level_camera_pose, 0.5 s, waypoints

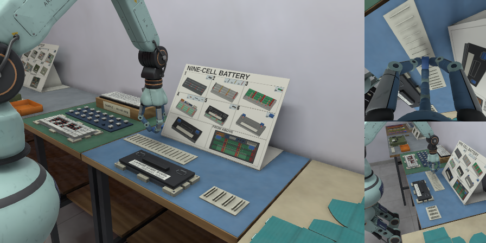R -92 376 961, 0 100 0, 100 0 -5, 16, tips 0 -16 147, 14 8 146, -14 8 146. Base. Camera 442, 1 34 94, 100 -2 0
R477594490500600500600500495016t500500500i500500500m500500500 B500500500

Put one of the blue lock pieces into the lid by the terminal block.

R496594444501600499597499525001t500503499i495496498m504498498
